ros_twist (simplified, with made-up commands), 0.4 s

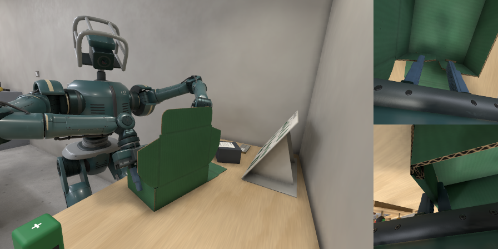R 489 -87 47, 54 -2 -84, 7 100 2, 9. L 503 145 82, 0 -19 -98, -100 6 -1, 44. Base. Camera 897 -364 360, -64 74 -22, 75 66 6

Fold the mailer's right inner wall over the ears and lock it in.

right_twist: {linear: {x: 0.000, y: 0.004, z: -0.004}, angular: {x: -0.19, y: 0.01, z: 0.01}}
right_gripper: {position: 0.004}
left_twist: {linear: {x: 0.000, y: -0.001, z: 0.000}, angular: {x: 0.00, y: 0.00, z: 0.00}}
left_gripper: {position: 0.044}
cmd_vel: {linear: {x: 0.000, y: 0.000}, angular: {z: 0.000}}
